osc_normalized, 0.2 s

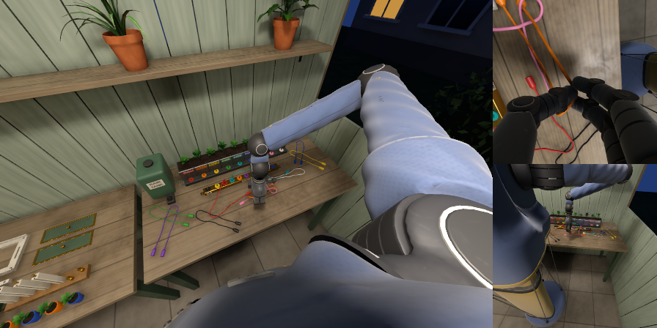R 505 -261 963, 0 -1 -100, -97 24 0, 0, tips 0 -8 176, 15 5 178, -15 2 177. Base. Camera 128 -38 1735, 61 -26 -75, -40 -92 0

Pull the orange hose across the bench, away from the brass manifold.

[-0.022, 0.020, -0.223, 0.000, 0.000, 0.000, 1.00, 0.000, 0.000, 0.000, 0.000, 0.000, 0.000, 0.000, 0.000, 0.000, 0.000, 0.000, 0.000]
